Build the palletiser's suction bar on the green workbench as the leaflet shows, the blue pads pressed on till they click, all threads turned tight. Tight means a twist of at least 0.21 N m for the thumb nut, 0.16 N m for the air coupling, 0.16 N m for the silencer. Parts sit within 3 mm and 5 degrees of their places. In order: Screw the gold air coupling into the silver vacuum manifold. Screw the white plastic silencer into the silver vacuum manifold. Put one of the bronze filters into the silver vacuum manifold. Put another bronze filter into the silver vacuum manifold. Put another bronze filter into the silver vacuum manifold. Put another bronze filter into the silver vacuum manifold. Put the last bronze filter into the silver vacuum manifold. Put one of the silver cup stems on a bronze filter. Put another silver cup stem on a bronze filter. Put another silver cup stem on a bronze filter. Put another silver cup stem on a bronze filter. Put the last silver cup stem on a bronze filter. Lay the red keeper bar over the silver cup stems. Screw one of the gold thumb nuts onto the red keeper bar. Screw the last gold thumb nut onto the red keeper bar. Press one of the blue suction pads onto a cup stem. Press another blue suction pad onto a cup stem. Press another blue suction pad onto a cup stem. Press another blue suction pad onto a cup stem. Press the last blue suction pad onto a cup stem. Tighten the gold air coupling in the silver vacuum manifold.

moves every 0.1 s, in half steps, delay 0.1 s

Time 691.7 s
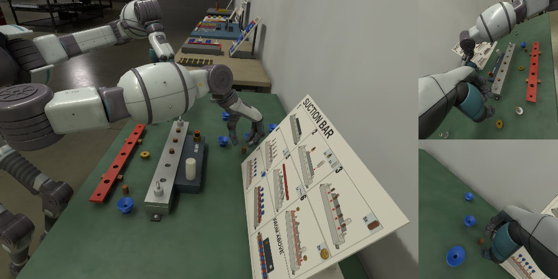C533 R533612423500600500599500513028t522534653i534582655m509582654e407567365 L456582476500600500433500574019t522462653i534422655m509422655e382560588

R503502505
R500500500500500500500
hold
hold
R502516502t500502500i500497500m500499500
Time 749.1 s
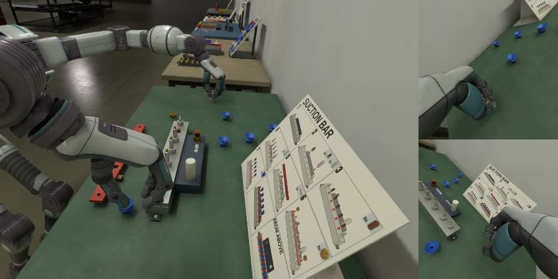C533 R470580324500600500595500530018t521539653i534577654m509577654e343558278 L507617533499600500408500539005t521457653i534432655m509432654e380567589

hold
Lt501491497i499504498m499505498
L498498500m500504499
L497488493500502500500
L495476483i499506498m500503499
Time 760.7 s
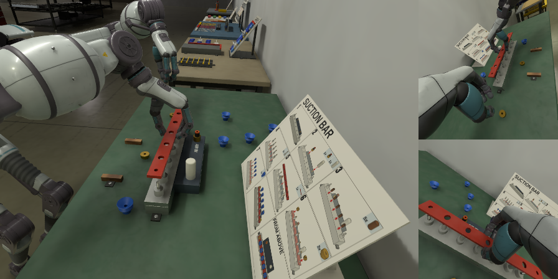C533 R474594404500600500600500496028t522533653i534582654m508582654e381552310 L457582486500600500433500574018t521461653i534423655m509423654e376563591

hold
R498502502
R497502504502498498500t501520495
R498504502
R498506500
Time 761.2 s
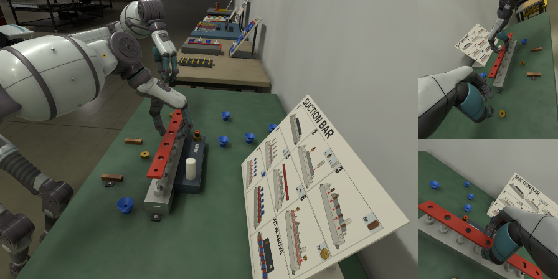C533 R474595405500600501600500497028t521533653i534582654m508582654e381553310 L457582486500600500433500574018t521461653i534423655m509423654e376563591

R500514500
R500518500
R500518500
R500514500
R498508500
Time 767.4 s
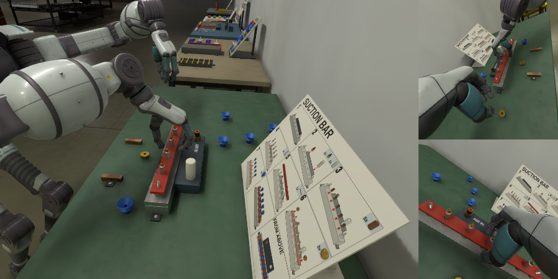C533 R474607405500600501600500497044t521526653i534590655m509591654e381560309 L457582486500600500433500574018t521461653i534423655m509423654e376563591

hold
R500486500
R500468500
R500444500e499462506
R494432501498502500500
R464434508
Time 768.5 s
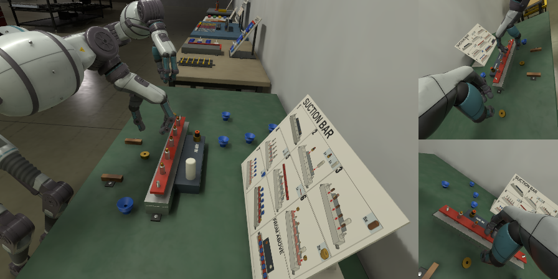C533 R455597409501600500600499496044t521526653i534590655m509591654e377553305 L457582486500600500433500574018t521461653i534423655m509423654e376563591

R466576508
R483562505
R493542503
R496526501e500510498
R498512500
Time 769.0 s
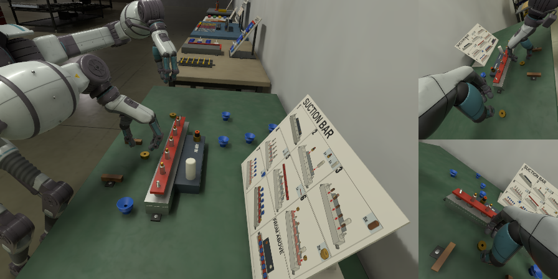C533 R449612410500600500600500496044t521526653i534590655m509591654e377561304 L457582486500600500433500574018t521461653i534423655m509423654e376563591

hold
hold
hold
R504518499t500501500i500498500m500499500
R509534497t500505500i500494500m500495500
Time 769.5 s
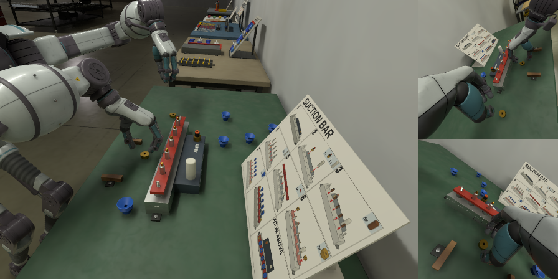C533 R449613410500600500600500496044t521526653i534590655m509591654e377562304 L457582486500600500433500574018t521461653i534423655m509423654e376563591

R508536499
R504526499i500494500m500495500
R500516500t500503500i500494500m500495500
R498510500t500503500i500494500
R500504500i500494500m500495500e498494498
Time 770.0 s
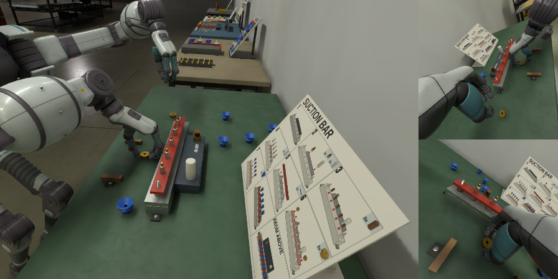C533 R451621410500600500600500496030t521531653i534581655m509584654e377566304 L457582486500600500433500574018t521461653i534423655m509423654e376563591

Rt500503500i500494500m500495500
R502500500t500503500i500499499
R500502502t500499500m500495500
Ri500501500m500495500
Rt500501500m501500500
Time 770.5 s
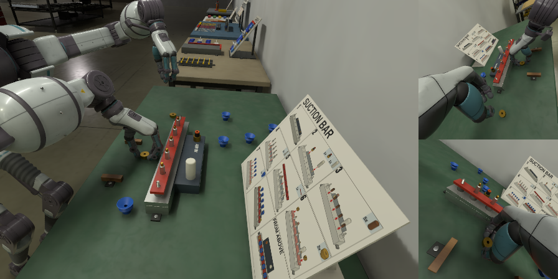C533 R451621410500600500600500496024t521533653i534578654m509577655e377565304 L457582486500600500433500574018t521461653i534423655m509423654e376563591

Rt500507499i499498500m500500499
Rt500509499i499497499m500500499
Rt500506499
Rt501505499m500497499
R500498498t501507499i500496499m500496499
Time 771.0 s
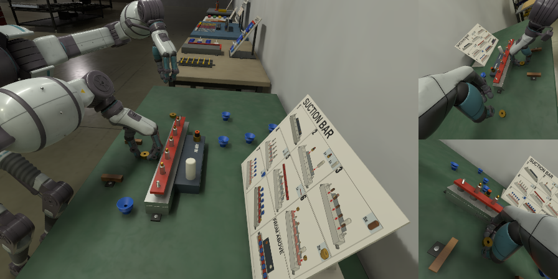C533 R451621410500600500600500496022t521535653i533577655m509578654e377565304 L457582486500600500433500574018t521461653i534423655m509423654e376563591

R500486498
R503470496500498500500t501508499m500495499
R504450490500496500500t501508498i499495499
R507434481500494500500
R516422464500494500500e475458479
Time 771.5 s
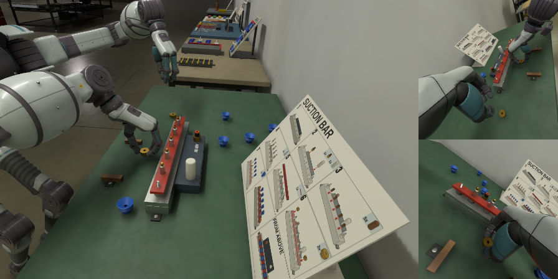C533 R451614409500600500600500498021t521535653i534577655m509577655e375561302 L457582486500600500433500574018t521461653i534423655m509423654e376563591

R523420447500494500500t501510498m499495498e468456474
R531426430500496500500t501511497
R534438421500496500500t501512497i499494498m499494497
R540450414500494500500
R540462410500494500500
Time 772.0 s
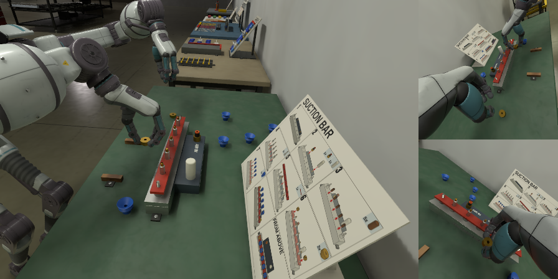C533 R458595392500600500600500503020t521536653i534576655m508577654e366554294 L457582486500600500433500574018t521461653i534423655m509423654e376563591

R539476403500494500500e463500469
R539486403500494500500e463504469
R538500409500496500500e470514474
R537512419500496500500e477520480
R527526438500494498500e479518482
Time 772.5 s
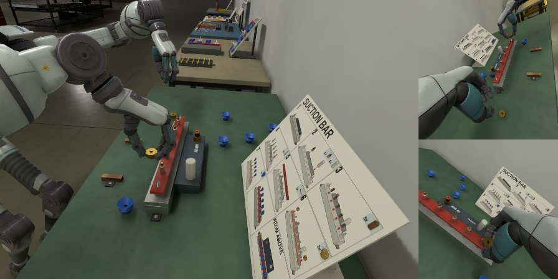C533 R468591368499600500600501509020t521536653i534576654m508576654e358557287 L457582486500600500433500574018t521461653i534423655m509423654e376563591

R517532458500494498500e486520487
R508528479500496498500
R504522490500498500500
hold
R500502500
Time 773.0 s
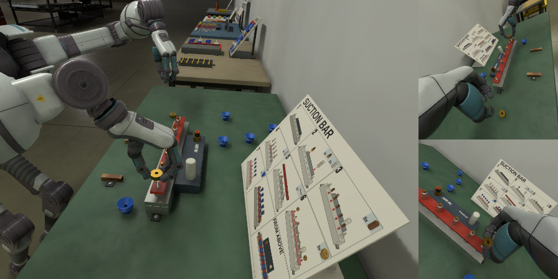C533 R472597359500600500599500513020t521536653i534576654m508576654e356560285 L457582486500600500433500574018t521461653i534423655m509423654e376563591

hold
hold
R500504502
R502510502
R502512502500498500500
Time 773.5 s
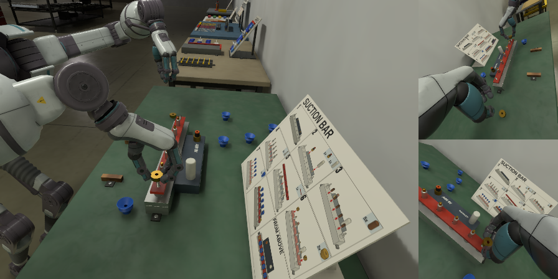C533 R472598360500600500599500513020t521536653i534576654m508576654e356561285 L457582486500600500433500574018t521461653i534423655m509423654e376563591

R500510500
R498512500
R500514500
R500514500
R500510500
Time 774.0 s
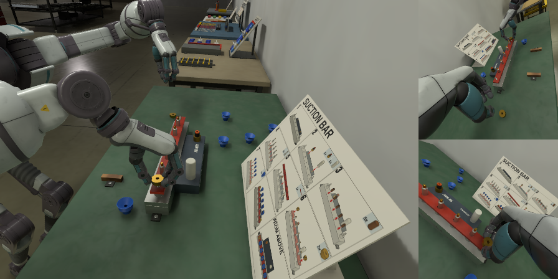C533 R472602360500600500599500513020t521536653i534576655m508576654e356563285 L457582486500600500433500574018t521461653i534423655m509423654e376563591

R500506500
hold
hold
hold
R500504502500538500500e516512511
R500504500500578502500
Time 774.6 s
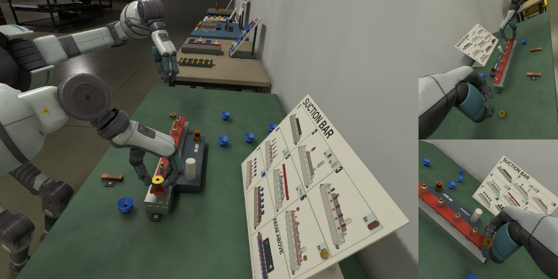C533 R472602360500600500600500503020t521536653i534576654m508576654e357564286 L457582486500600500433500574018t521461653i534423655m509423654e376563591

R500504500498594500500
R502502500498590500500
R502502500498558500500
hold
hold
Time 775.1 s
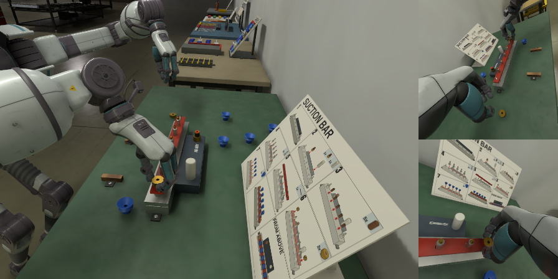C533 R472602360500600501585500447019t520536653i534576654m508576654e366563293 L457582486500600500433500574018t521461653i534423655m509423654e376563591

hold
R500504498t502508498i499496499m500496499
R502506498t501503500i500499500m500499500
Rt500499500i500501500m500501500
R500506500500496502500
R500506500500472502500i500501500m500501500
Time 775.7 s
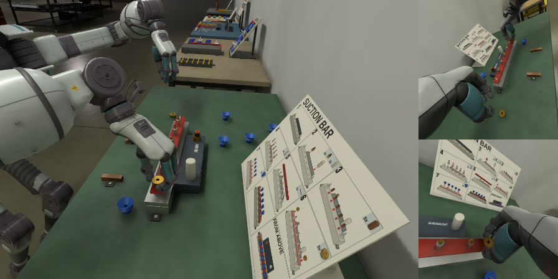C533 R472603360500600500585500447022t520534653i534576654m508577654e366563293 L457582486500600500433500574018t521461653i534423655m509423654e376563591

R500504500500446500500t500499500i500501500m500501500e465510469
R498500498500432498500t500497500i500503500m500503500
R498500498502428498500t500494500i500509500m500509500
R500500500502428500500t501492500i500511500m501510500e468516476
R504500501502434500500t501496500i500508500
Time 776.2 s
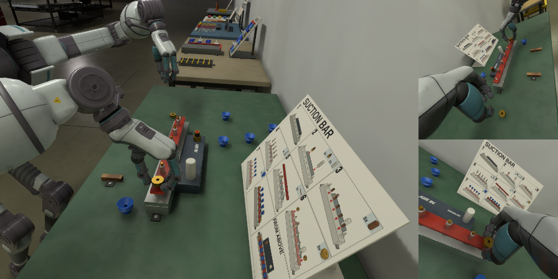C533 R472603359499600499600501497032t520530653i534582654m508583654e358566286 L457582486500600500433500574018t521461653i534423655m509423654e376563591

R518496503502458498500t501499500
R529502507
R527502519
R522500526t501504500
R524502526t502510499
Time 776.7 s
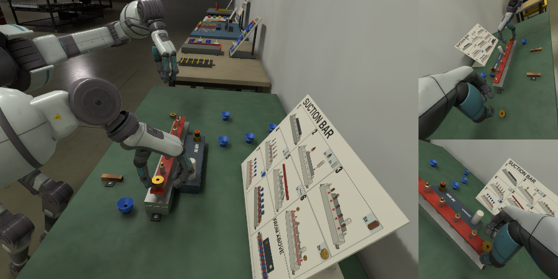C533 R476603362499600499598501522050t519518654i534588654m509588654e361568289 L457582486500600500433500574018t521461653i534423655m509423654e376563591

R533502518t504515499e527494521
R546502502t502520498e525494521
R552500481t498524498e521498518
R533502453t492518497e500502500
R500502441t495505499e477504480
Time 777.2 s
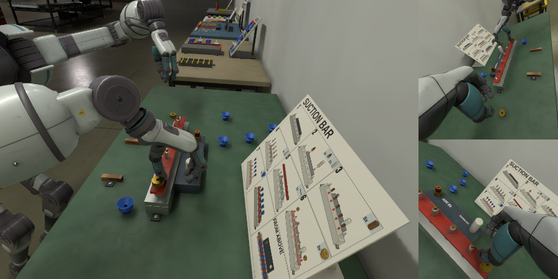C533 R486603363499600500598501521035t524533653i534588654m509588654e366567293 L457582486500600500433500574018t521461653i534423655m509423654e376563591

R466498462t498495501
R448496495t500492501
R457498523t500493501
R476502534t502495501
R493502539t505497501
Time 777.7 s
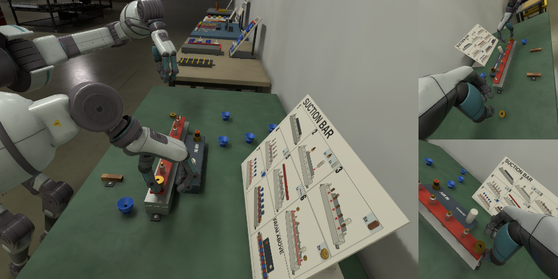C533 R477603358500600500598500521040t515528652i534588654m509588654e359568287 L457582485500600500433500574018t521461653i534423655m509423654e376564591

R505502539t509501501
R520500534t511506500
R534500524t511513500e528492523
R548500504t506519499e526492523
R552502481t499521498
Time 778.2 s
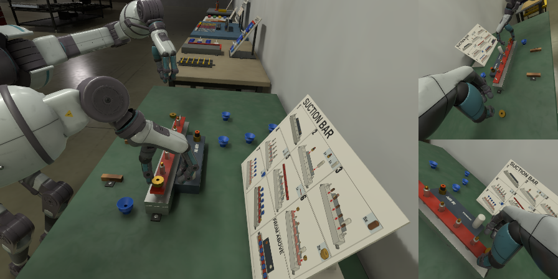C533 R480603365500600500598500522050t529517654i534588654m509588654e365567292 L457582486500600500433500574018t521461653i534423655m509423654e376563591

R530504455t495515498
R498504441t494505499
R466498462t495496500
R450496497t496493501e464498471
R459498523t498493501e480494484
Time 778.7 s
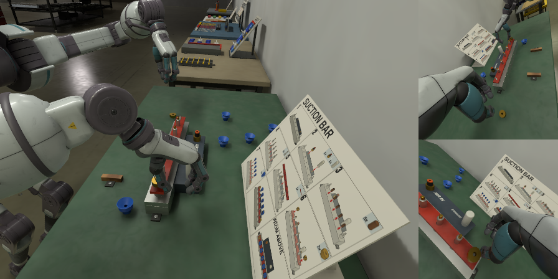C533 R481603356500600500598500521034t522534652i534588654m509588654e360568288 L457582485500600500433500574018t521461653i534423655m509423654e376563591

R478502535t501493501e500496500
R493502539t505495501e512496510
R503502539t509499500
R518502534t511505500
R534502524t511512500
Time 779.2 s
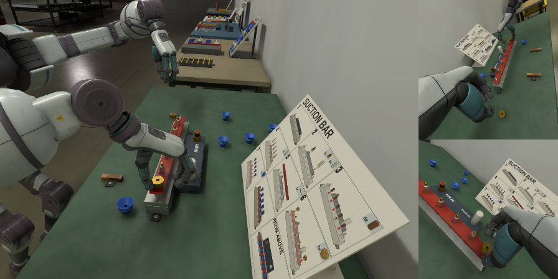C533 R477604362500600500598500522053t517515654i534588654m509588654e361568289 L457582485500600500433500574018t521461653i534423655m509423654e376563591

R548502506t507518499
R552502483500500500500t500521498
R530502455t496516498
R501502439t494507499e475500479
R468498460t494498500e463498469
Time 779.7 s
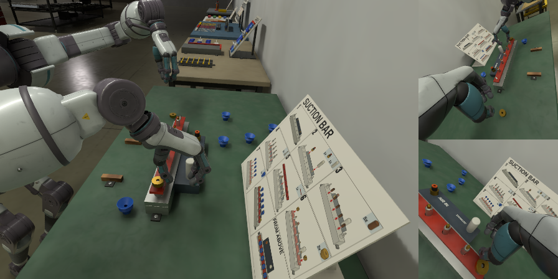C533 R486604359499600500598501522033t527535652i534588654m509588654e364568291 L457582486500600500433500574018t521461653i534423655m509423654e376563591

R450496495t496494501e464498471
R459500523t497493501
R478500533t500492501
R489502529t505494501
Rt509498501
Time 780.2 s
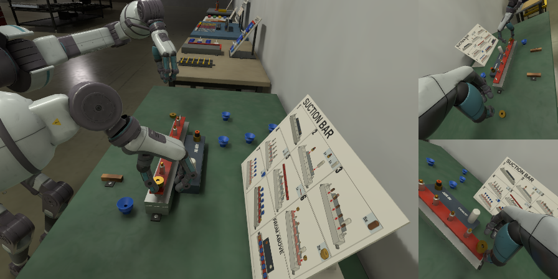C533 R477604359500600500598500522043t514525653i534588654m509588654e359568287 L457582485500600500433500574018t521461653i534423655m509423654e376564591

Rt511502501
Rt509505500
Rt508507500
R505500505t506509500
Rt505511499
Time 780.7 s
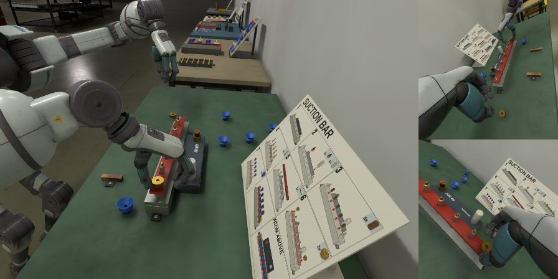C533 R476604360500600500598501522048t522520654i534588654m509588654e359568287 L457582486500600500433500574018t521461653i534423655m509423654e376564591

Rt504513499
Rt503514499
Rt503515498
R508502514t503516498
R512502526t502517498
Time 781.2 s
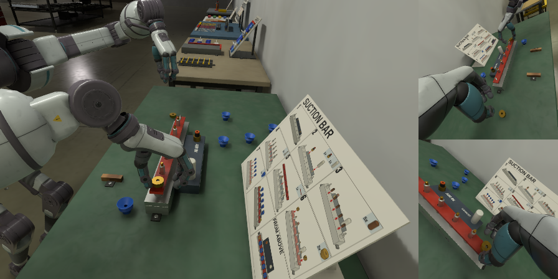C533 R476604360499600500598501522047t523521654i534588654m509588654e359568287 L457582486500600500433500574018t521461653i534423655m509423654e376564591

R523502530t503519497
R537502523t502520497
R548502502t497520496
R556502483t496523496e523496520
R543502461t493531495
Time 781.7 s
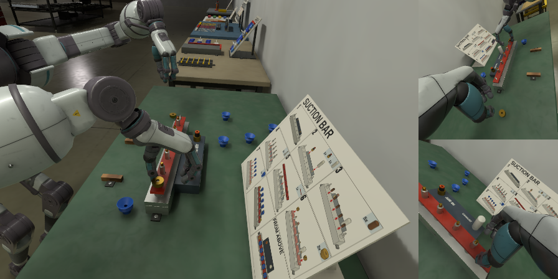C533 R482604364498600500598502521059t533509654i534588654m509588654e365568292 L456582486500600500433500574018t521461653i534423655m509423654e376563591

R523500439t489539494
R485506449t489517495
R452500485t497492501
R450496518t499483504
R472498534t500482504e493494495
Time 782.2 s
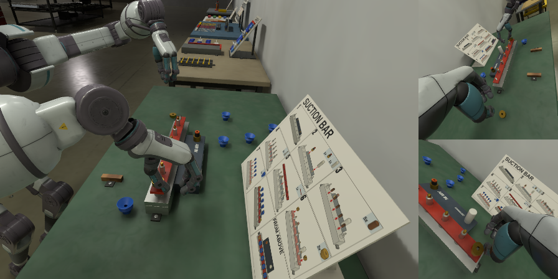C533 R478604356500600500598500521027t518540650i534588654m509588654e359569287 L457582485500600500433500574018t521461653i534423655m509423654e376563591

R493502539t504485503e511492508
R503504541t510491502e518496513
R516502537t513499501e523498518
R529500529t513507501
R545500510t509514500
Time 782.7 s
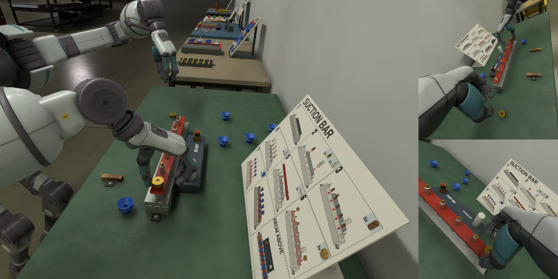C533 R479604365499600500598501522055t525512654i534588654m509588654e363568290 L457582486500600500433500574018t521461653i534423655m509423654e376563591

R553504487t503518499
R538504458t498518499
R509504439t495513499
R474504453t493506499e463500469
R450502485t491499500
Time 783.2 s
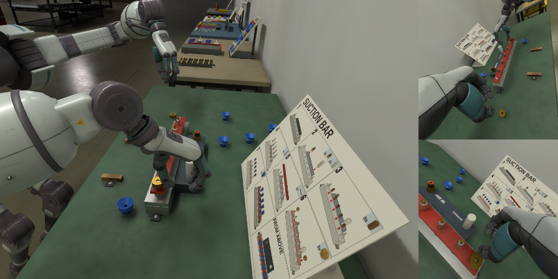C533 R484604356499600500598501521031t527536652i534588654m509588654e362568290 L457582486500600500433500574018t521461653i534423655m509423654e376563591

R454498516t493495500
R470502533t497488502
R489502541t502488502
R501502543t509490502
R516502539t513496502
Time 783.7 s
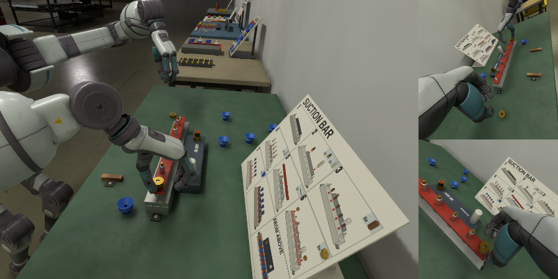C533 R477604360500600499598500522044t507523652i534588654m509588654e360568288 L457582485500600500433500574018t521461653i534423655m509423654e376563591

R527500533t518501502
R539500521t522507502e532494526
R548500504t526515501e528496523
R538502480t528526500e509500508
R514502464t527534499e491502492
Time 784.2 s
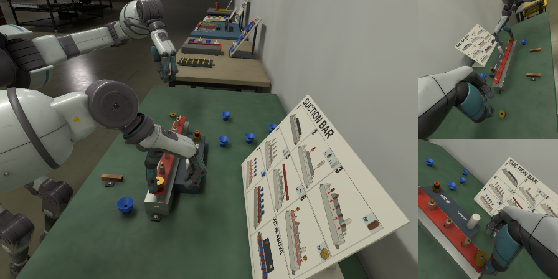C533 R485604359499600500597501523055t514513653i534588654m509588654e364568292 L457582485500600500433500574018t521461653i534423655m509423654e376563591

R480502476t524528497e475502479
R453500500t518524496e466502474
R455498525t514518496e478500484
R472498544t514509498e500498500
R489498553t516502499e511498508
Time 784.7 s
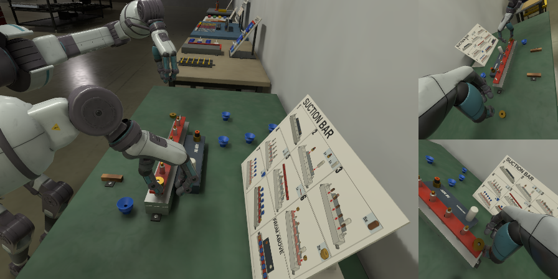C533 R478605356500600499597500522027t518541650i534588654m509588654e358568287 L457582485500600500433499574018t521461653i534423655m509423654e376563591

R497496554t520498501e518496513
R507496554t524498501
R515498555t528501500
R514496559t532508499
R505494564t536515498
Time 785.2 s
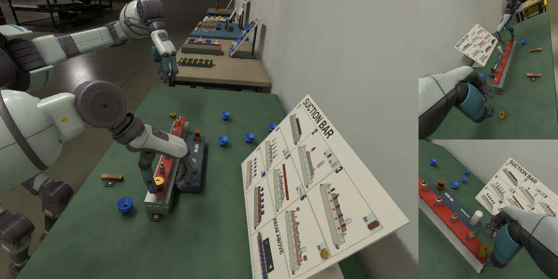C533 R479604361500600499597501524051t507517652i534588654m509588654e362568290 L457582484500600501433499574018t521461653i534423655m509423654e376563591

R483486550t539522498
R466480520t527532495
R468486488t498505500
Rt489496502
Rt482490503
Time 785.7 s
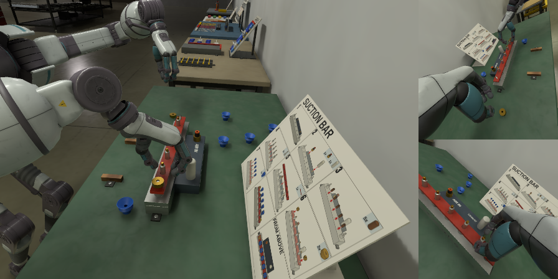C533 R473601367500600499598500522032t540535652i534588654m509588654e360567288 L457582486500600500433500574018t521461653i534423655m509423654e376563591

Rt484492501
Rt487495500
hold
hold
R498498498
